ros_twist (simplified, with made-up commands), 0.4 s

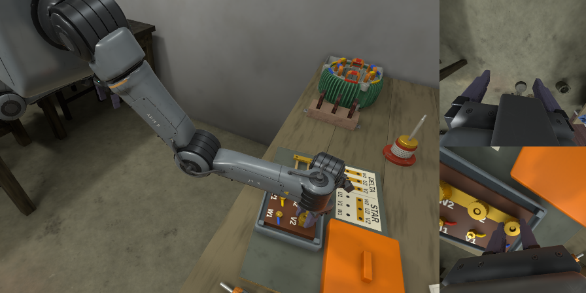R 307 -686 1001, 0 0 -100, -53 -85 0, 31. L 293 260 1014, 0 0 -100, 0 -100 0, 94. Base. Camera -219 -743 1665, 61 44 -66, 62 -78 4

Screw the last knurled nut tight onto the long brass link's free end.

right_twist: {linear: {x: 0.000, y: 0.000, z: -0.002}, angular: {x: 0.00, y: 0.00, z: -1.31}}
right_gripper: {position: 0.000}
left_twist: {linear: {x: 0.000, y: 0.000, z: 0.000}, angular: {x: 0.00, y: 0.00, z: 0.00}}
left_gripper: {position: 0.094}
cmd_vel: {linear: {x: 0.000, y: 0.000}, angular: {z: 0.000}}
